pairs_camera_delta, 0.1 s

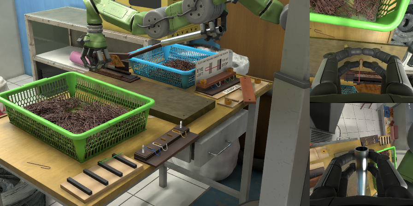R 193 -228 1350, -16 95 -25, -66 -29 -69, 0, tips 18 -7 146, 18 2 145, -18 4 145, -18 -4 145. L -234 -131 1561, -3 94 34, -82 -22 53, 0, tips 18 8 130, 18 -6 130, -18 -11 131, -18 11 131. Base. Camera 621, -1 -91 -41

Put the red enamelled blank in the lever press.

R: position x=-2 y=-2 z=-1 rotation rx=+0.0 ry=+0.1 rz=-0.1 thumb thumb_x=-1 thumb_y=+34 thumb_z=-23 index index_x=+0 index_y=-40 index_z=-34 middle middle_x=+0 middle_y=-41 middle_z=-33 ring ring_x=+0 ring_y=+42 ring_z=-34 | L: position x=+11 y=+16 z=+49 rotation rx=+0.5 ry=+3.1 rz=+1.7 thumb thumb_x=+0 thumb_y=-1 thumb_z=-1 index index_x=+0 index_y=+2 index_z=-1 middle middle_x=+0 middle_y=+5 middle_z=-2 ring ring_x=+0 ring_y=-5 ring_z=-2 | base forward=+0 left=+0 turn_left=+0.0
